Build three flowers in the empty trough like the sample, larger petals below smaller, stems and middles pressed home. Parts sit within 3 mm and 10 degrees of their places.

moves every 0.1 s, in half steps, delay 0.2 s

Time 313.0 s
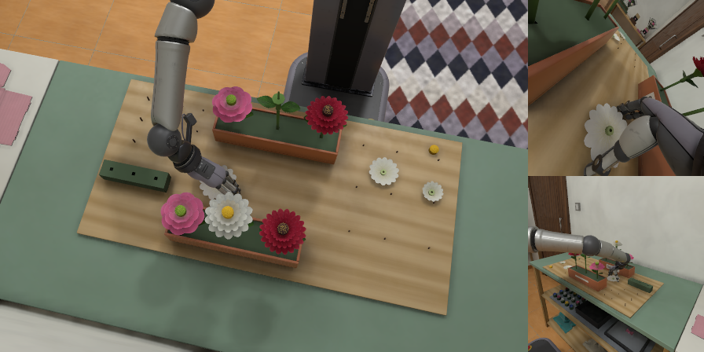C571 R467763338500600500589500454080t512486602i517592603m503594604r490592601e464686413

Rm500495501r500495500
Rt501499500r500495500
Ri500501500r500494500
Rr500495500
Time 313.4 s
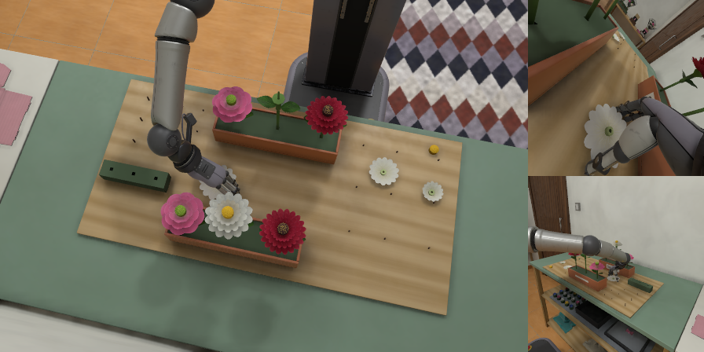C571 R467762338501600500589499454080t512489603i518589604m503590604r490585602e463686413

Rt500502501m500501500r500502500
Rt500507502i499497501m500500501r500504500
hold
Rr500501500
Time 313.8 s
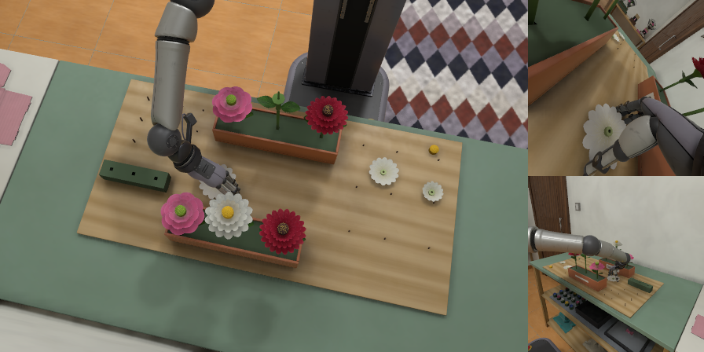C571 R467762338501600500589499454080t513487603i518589604m503590605r490582602e463686413

R505496505t499506502i500495502m500495501r500499500
R505486505i500494502
R505472505e505506495
R505458507
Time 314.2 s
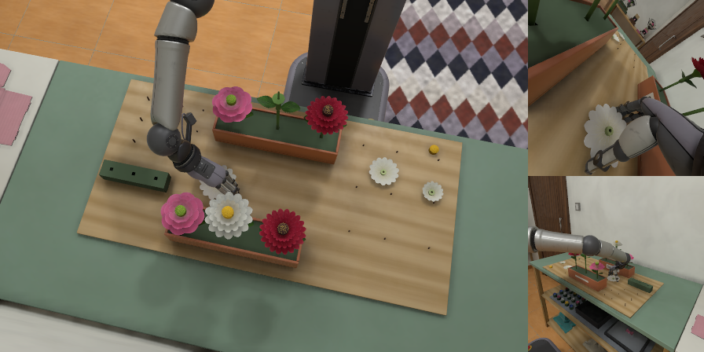C571 R467762338501600500589499454080t513491604i518588605m503589605r490584602e463686413

R507446507500504502500
R509436508500506502500t501506502r500499500
R513424509500508502500
R516414511500510500500
